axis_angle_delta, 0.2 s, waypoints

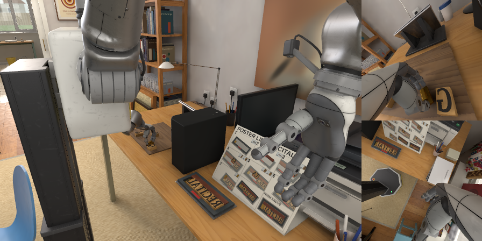R 278 -502 527, -79 1 -61, 61 0 -79, 104, tips 9 -10 133, 25 112 135, 7 113 135, -11 113 131. L 328 558 36, 3 2 -100, -78 -63 -4, 38, tips 14 -24 135, 25 -77 135, 7 -78 135, -11 -43 71. Base. Camera 30 -735 750, 34 85 -40, 93 -37 0

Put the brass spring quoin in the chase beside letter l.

right position: 0.0 0.0 0.0; rotation: 0.94 0.32 0.07 0.1; thumb: 0.0 0.0 0.0; index: 0.0 0.0 0.0; middle: 0.0 0.0 0.0; ring: 0.0 0.0 0.0
left position: 0.0 0.0 0.0; rotation: -0.60 -0.79 0.11 0.1; gripper: 3.2; thumb: 0.1 -0.5 0.0; index: 0.0 0.3 0.0; middle: 0.0 0.4 0.0; ring: 0.0 0.0 0.0
base: 0.0 0.0 0.0
